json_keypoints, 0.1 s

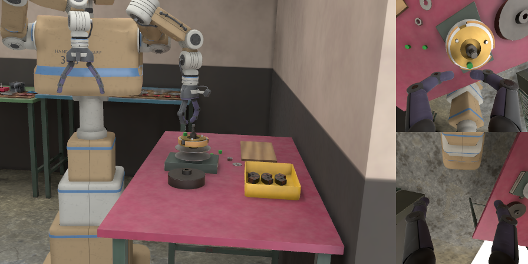R 284 7 280, 0 0 -100, 0 100 0, 126, tips 0 -74 146, 0 74 147. L 268 394 157, 1 0 -100, 81 -58 1, 28, tips 0 22 130, 0 -22 131. Base. Camera 1871 270 513, -97 10 -23, 9 100 3
{"right": {"points": [284.0, 6.7, 400.1, 283.7, -66.4, 280.2, 283.7, 79.7, 280.0], "thumb": [0.0, -74.4, 146.1], "index": [0.0, 73.6, 146.7]}, "left": {"points": [267.4, 394.0, 277.1, 287.8, 379.9, 157.2, 248.8, 407.8, 156.9], "thumb": [0.0, 22.4, 130.2], "index": [0.0, -22.1, 130.7]}, "base": [0.0, 0.0, 0.000]}

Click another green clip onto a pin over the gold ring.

{"right": {"points": [284.1, 6.8, 400.0, 283.8, -66.5, 280.1, 283.8, 79.6, 279.8]}, "left": {"points": [225.3, 435.9, 267.1, 248.2, 427.6, 147.2, 202.9, 443.5, 147.0], "thumb": [0.0, 23.2, 130.1], "index": [0.0, -22.0, 130.7]}, "base": [-0.2, 0.1, 0.000]}
